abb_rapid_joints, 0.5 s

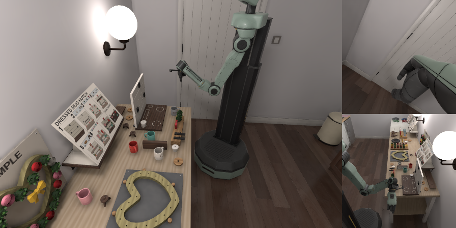R joints 66 14 114 -55 -111 54, 106 -488 153, -23 -8 -97, -84 -49 23, 18, tips 20 30 148, 21 82 150, 8 52 89, -13 48 80. Torso joints 618. Base. Camera 1455 428 896, -64 -50 -58, -61 79 -1
MoveAbsJ [66.4,14.4,113.6,-55.4,-110.6,53.6], vmax, fine, tool0;
g_MoveTo 17.8;
Set_thumb [19.7,30.4,148.4];
Set_index [20.5,82.3,149.9];
Set_middle [8.2,52.3,89.3];
Set_ring [-13.4,48.4,79.6];
Set_torso [617.6];
Set_base [0.0,0.0,0.0];

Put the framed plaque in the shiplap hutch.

MoveAbsJ [66.9,14.2,114.0,-55.2,-110.5,53.3], vmax, fine, tool0;
g_MoveTo 18.0;
Set_thumb [19.5,30.2,148.4];
Set_index [20.4,82.4,149.8];
Set_middle [8.1,52.5,89.1];
Set_ring [-13.3,48.0,79.0];
Set_base [65.1,-4.0,-7.5];
